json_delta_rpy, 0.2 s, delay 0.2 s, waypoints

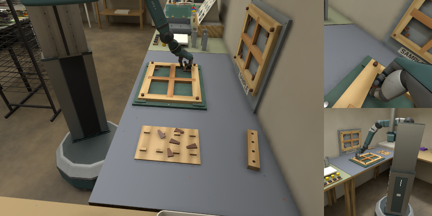R 216 623 827, -16 9 -98, 51 86 0, 3, tips 15 33 125, 16 58 126, 7 44 72. Base. Camera 1138 24 1366, -71 34 -62, 43 90 1

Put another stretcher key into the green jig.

{"arm": {"position": {"x": 1.8, "y": -0.7, "z": -0.3}, "rotation": {"roll": -0.2, "pitch": -0.1, "yaw": 0.0}, "grip": 0.00, "thumb": {"thumb_x": 0.0, "thumb_y": 2.6, "thumb_z": -1.1}, "index": {"index_x": -0.1, "index_y": -2.2, "index_z": -0.7}, "middle": {"middle_x": -0.1, "middle_y": -0.1, "middle_z": 0.5}}}
